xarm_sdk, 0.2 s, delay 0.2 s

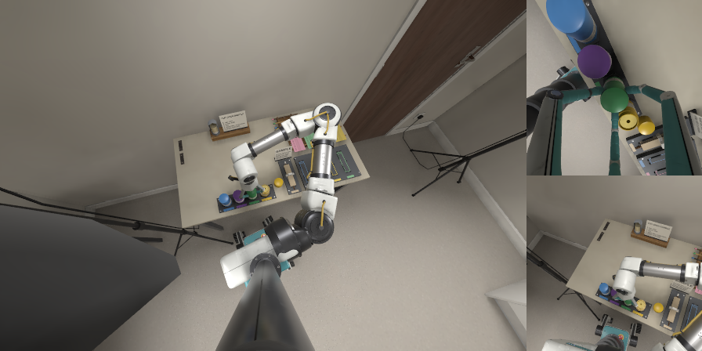R 313 -80 97, 0 -1 -100, 41 -91 1, 46, tips 0 -29 197, 25 15 199, -26 17 198. Camera 49 -30 1012, 33 -15 -93, -42 -91 0
arm.set_servo_cartesian([312.8, -80.3, 97.4, 179.5, 0.0, 24.2])
arm.set_gripper_position(224)
arm.move_thumb(0.0, -28.6, 197.5)
arm.move_index(24.8, 15.0, 198.8)
arm.move_middle(-25.8, 16.8, 198.1)

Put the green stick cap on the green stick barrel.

arm.set_servo_cartesian([312.9, -80.3, 97.5, 179.5, -0.1, 24.3])
arm.set_gripper_position(263)
arm.move_thumb(0.0, -33.2, 197.8)
arm.move_index(27.8, 17.0, 198.8)
arm.move_middle(-30.0, 19.1, 198.8)
